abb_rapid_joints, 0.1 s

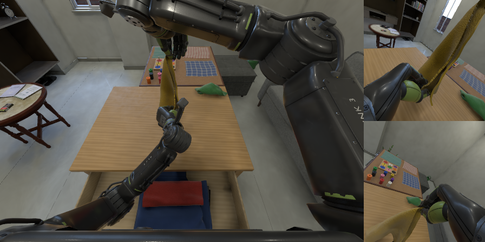R joints 109 0 -83 76 53 -105 88, 562 37 1130, 24 -9 -97, 90 -36 26, 0, tips 14 45 122, 22 51 126, 4 45 124, -13 47 121, -28 49 110. L joints 21 1 -46 116 -41 -92 119, 511 32 918, 78 -37 -51, -43 -90 -1, 0, tips 15 -37 125, 22 -52 126, 4 -51 126, -13 -47 121, -28 -49 109. Torso joints 371. Base. Head 0 50. Camera 100 0 1335, 64 0 -77, 0 -100 0
T_ROB_R: MoveAbsJ [108.7,0.1,-83.2,76.5,53.3,-104.8,88.2], vmax, fine, tool0;
T_ROB_R: g_MoveTo 0.0;
T_ROB_R: Set_thumb [14.0,44.7,122.1];
T_ROB_R: Set_index [21.8,50.6,125.8];
T_ROB_R: Set_middle [4.4,44.7,124.0];
T_ROB_R: Set_ring [-12.5,46.9,121.2];
T_ROB_R: Set_little [-28.0,49.3,109.6];
T_ROB_L: MoveAbsJ [21.1,1.1,-45.9,115.9,-40.6,-91.6,118.6], vmax, fine, tool0;
T_ROB_L: g_MoveTo 0.0;
T_ROB_L: Set_thumb [15.1,-37.4,125.2];
T_ROB_L: Set_index [22.5,-51.7,126.1];
T_ROB_L: Set_middle [3.6,-50.9,125.9];
T_ROB_L: Set_ring [-12.5,-47.3,121.2];
T_ROB_L: Set_little [-28.0,-48.9,109.3];
Set_torso [370.8];
Set_base [0.0,0.0,0.0];
Set_head [0.0,50.0];

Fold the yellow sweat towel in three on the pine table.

T_ROB_R: MoveAbsJ [108.7,0.1,-83.2,76.4,53.3,-104.8,88.2], vmax, fine, tool0;
T_ROB_R: Set_thumb [19.3,73.0,106.8];
T_ROB_R: Set_index [18.9,28.5,114.7];
T_ROB_R: Set_middle [5.2,37.8,120.0];
T_ROB_R: Set_ring [-12.5,46.7,121.1];
T_ROB_R: Set_little [-27.9,49.2,109.6];
T_ROB_L: Set_thumb [20.1,-77.6,104.3];
T_ROB_L: Set_index [19.1,-28.7,115.0];
T_ROB_L: Set_middle [4.7,-39.9,119.5];
T_ROB_L: Set_ring [-12.5,-47.2,121.1];
T_ROB_L: Set_little [-28.0,-48.5,109.2];
Set_base [-0.2,-0.1,0.0];
